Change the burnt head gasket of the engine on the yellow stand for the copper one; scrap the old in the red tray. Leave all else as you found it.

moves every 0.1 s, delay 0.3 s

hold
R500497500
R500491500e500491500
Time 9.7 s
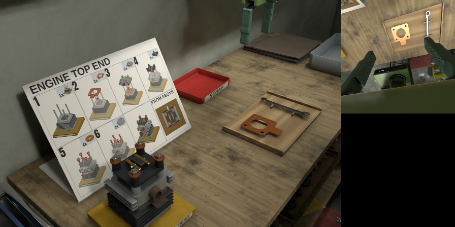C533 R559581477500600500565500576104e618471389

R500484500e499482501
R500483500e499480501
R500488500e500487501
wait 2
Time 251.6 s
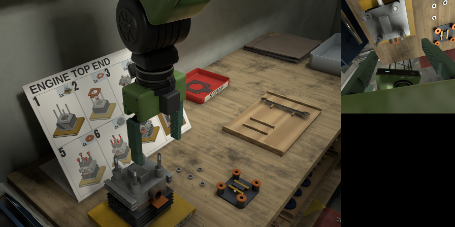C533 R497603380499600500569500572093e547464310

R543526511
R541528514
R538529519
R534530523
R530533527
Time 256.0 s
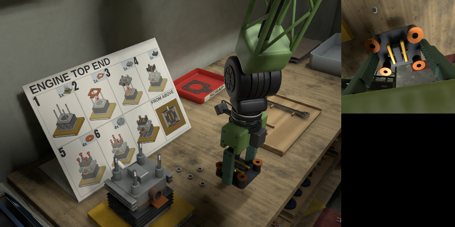C533 R540636401500600500568500573085e553473346

R484471496
R481471494
R478471493
R474473492
R470476491500500500500
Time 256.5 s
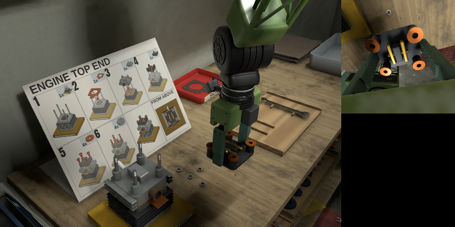C533 R533620399500600500568500573085e553468330

R467479490
R465482489
R464485489
R463489489
R462493489
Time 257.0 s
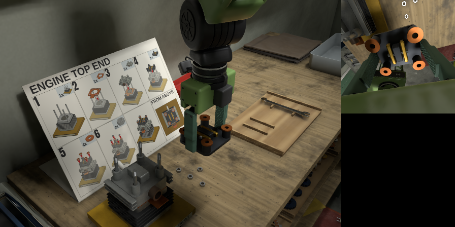C533 R517607394500600500569500573085e552465317

R462496489
R463500489
R465503489
R470505491
R477507493500501501500
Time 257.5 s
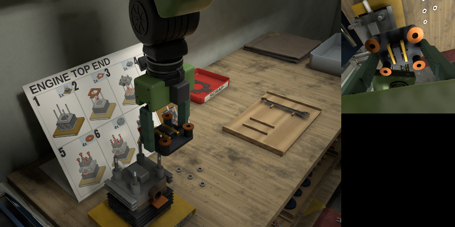C533 R497603388500600500569500573085e547465314

R486509496
R493508498
R497504499
hold
hold
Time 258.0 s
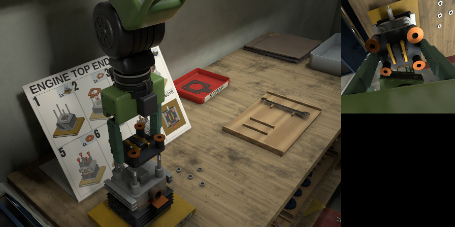C533 R484606384500600500569500572085e540467316

hold
R500500500
R501502499
R501503499
R500503500
R500504500
R500504500
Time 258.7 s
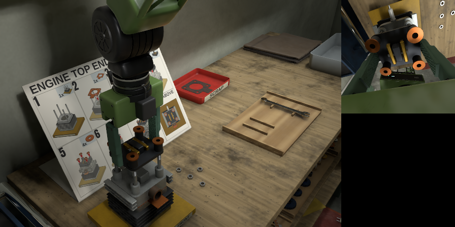C533 R484608383500600500569500572085e538467317

R500502500
R500501500
hold
hold
hold
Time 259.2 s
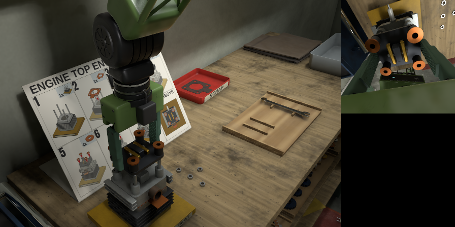C533 R484610383500600500569500572085e537467318

R500503500
R500507500
R500509500
R501509500
R500507500
R500505500
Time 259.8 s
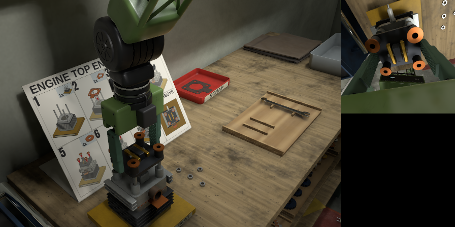C533 R484612383500600500569500572085e536468320

R500504500
R500505500
R500505500
R500504500
hold
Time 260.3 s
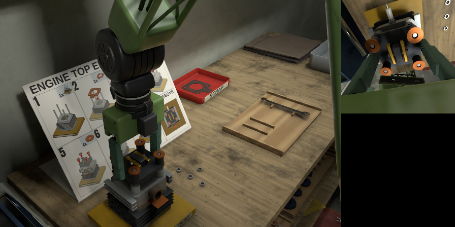C533 R484616383500600500569500572085e534469322

R500501499500500499510
R500501499500500499507
R500500500500500500500
hold
hold
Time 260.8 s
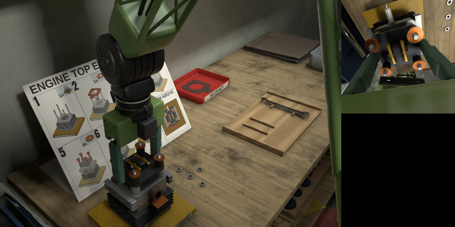C533 R484618383500600500569500572090e533469324

hold
R500492500
R500484500
R500476500
R500471502500500500460
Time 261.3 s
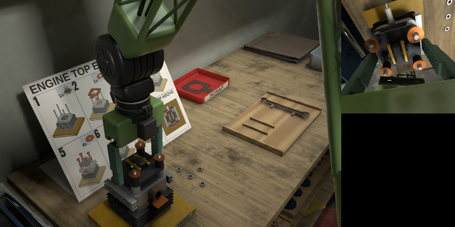C533 R484618383500600500569500572093e533469324

R506471506500501500460
R513476513500502500460
R522484524500504500460
R530491533500505500460
R534501537500505500462
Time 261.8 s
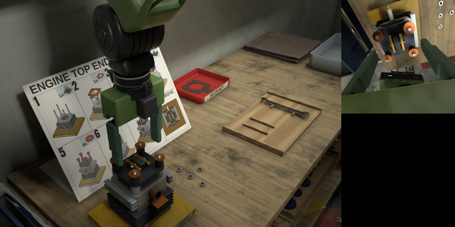C533 R485605384500600500570500572084e540467316

R534510537500505499500
R532518536500505499500
R530526534500504500500
R528533529501504500500
R525538526501505499500
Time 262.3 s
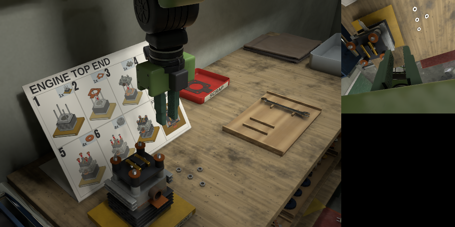C533 R500603401500600500575500566019e544467323

R520542522501505499500
R516546519500505500500
R513548514500505500500
R510549510501505499500
R506546506501504499500
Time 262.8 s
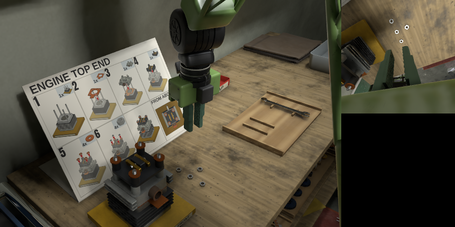C533 R514621417500600500581500559019e543473343

R503541503500503500500
R501530502500503500500
R501518500
R500508499
hold
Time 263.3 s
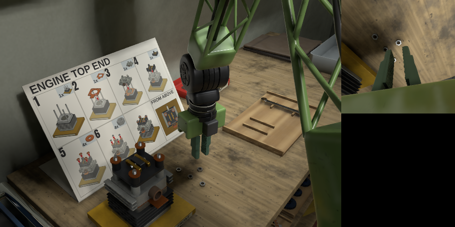C533 R519646422500600500585500552019e539484365

hold
hold
R500507500500499500500
R500514499500498500500
R500515500500498500500
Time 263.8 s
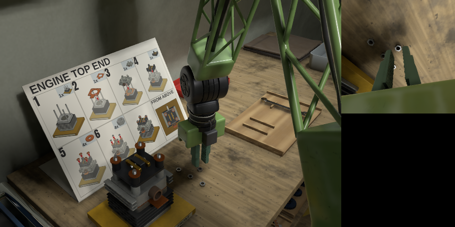C533 R519651422500600500586500551019e537487369

R500511500
R500507499
hold
hold
R500500500500500500481
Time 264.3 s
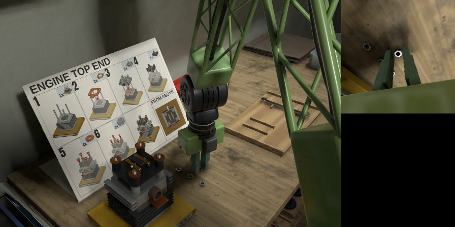C533 R519657422500600500585500553019e536490373

hold
hold
hold
hold
hold
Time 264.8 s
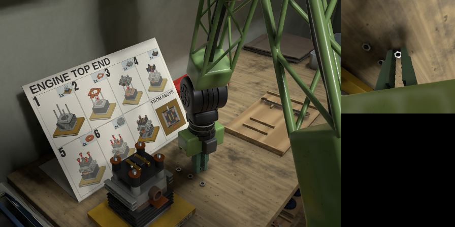C533 R519657422500600500585500553013e535490374

R500494500500498500500
R500487500500496500500
R500482500500488500500
R500479499500479500500
R499473498500470500500
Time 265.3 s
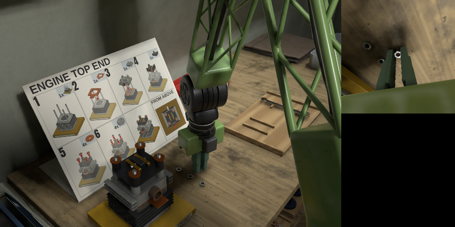C533 R519656422500600500584500554012e536490373

R497468496500464500500
R496467494500462500500
R495467492500462500500
R493468490500461500500
R491469488499461500500
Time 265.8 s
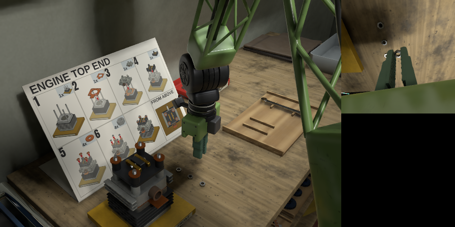C533 R518641421500600500547500588012e539483362

R490471486499461500500
R489473484500461500500
R488475481500461500500
R487476479500461500500
R485479478500461500500
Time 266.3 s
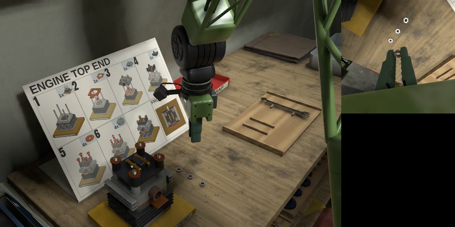C533 R514624414500600500474500597012e542475345

R484481476499461500500
R483484475499461500500
R483486474499462500500
R482489473500462501500
R481493473500462501500
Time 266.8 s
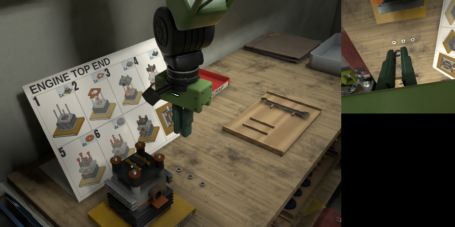C533 R506613402500600500416500554012e543469329

R483498475500465500500
R485502478499469500500
R490506486499477500500
R495507493500486500500
R498505497500493500500
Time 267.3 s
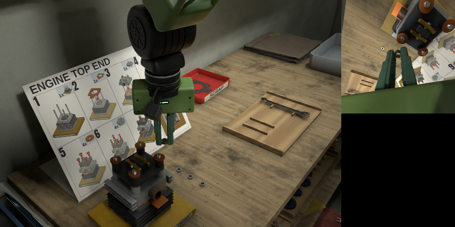C533 R497609388500600501401500487012e544466318

hold
hold
hold
R500503500
R500506500
R500506501
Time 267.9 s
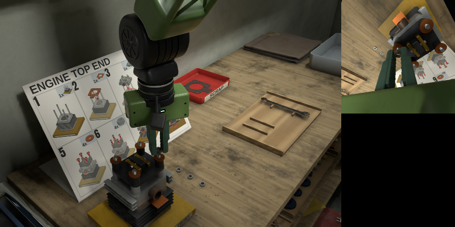C533 R494611384500600500405500468012e542466317

R500504500
R500503500
R500501500500503501500
R500501500500517500500
R500501500500532500500
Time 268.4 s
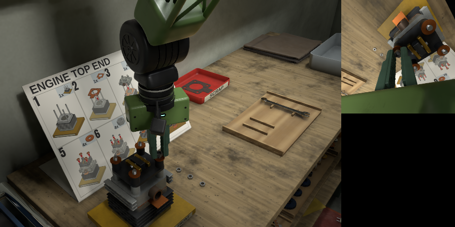C533 R495613385500600500405500468012e541467319

R500501500500539500500
R500501500500541500500
R500501500500541500500
R500501500500541500500
R500501500500541500500
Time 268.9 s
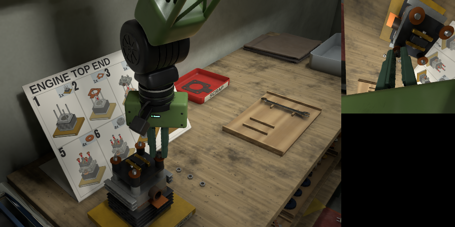C533 R494613385500600500401500515012e541467319

R500501500500541500500
R500501500500541500500
R500501500500541500500
R500501500500540500500
R500501500500540500500
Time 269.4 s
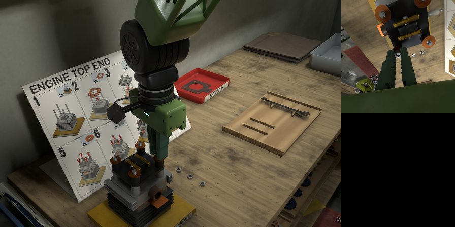C533 R494613385500600500440500580012e541467319

R500501500500541500500
R500501500500541500500
R500501500500541500500
R500501500500541500500
R500501500500541500500
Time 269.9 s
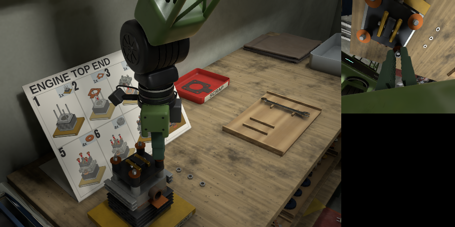C533 R494613385500600500512500599012e541467319

R500501500500541500500
R500501500500541500500
R500501500500541500500
R500501500500541500500
R500501500500541500500
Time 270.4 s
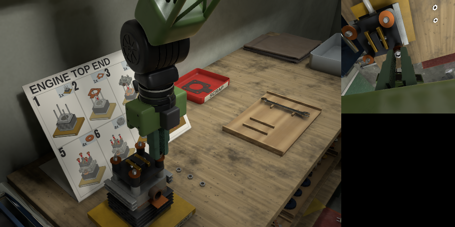C533 R494613385500600500578500563012e541467319

R500501500500541500500
R500501500500540500500
R500501500500540500500
R500501500500541500500
R500501500500541500500
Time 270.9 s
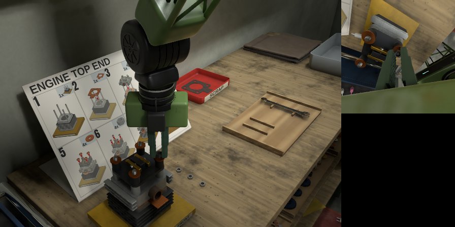C533 R494613385500600500600500491012e541467319

R500501500500541500500
R500500500500541500500
R500500500500541500500
R500500500500541500500
R500500500500540500500
